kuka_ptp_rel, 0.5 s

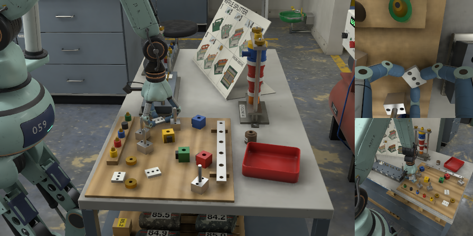R joints -22 37 116 -9 20 -47, 377 169 9, -1 0 -100, 22 98 0, 34, tips 0 -27 133, 18 10 129, -23 16 133. Torso joints 270. Base. Camera 861 -841 634, -34 81 -48, 93 37 -3

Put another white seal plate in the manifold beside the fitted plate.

PTP_REL {A1 -1.56, A2 -8.90, A3 1.07, A4 2.01, A5 7.80, A6 -2.90}
GRIP(19.6)
SET_middle({middle_x -0.9, middle_y -0.9, middle_z 1.0})
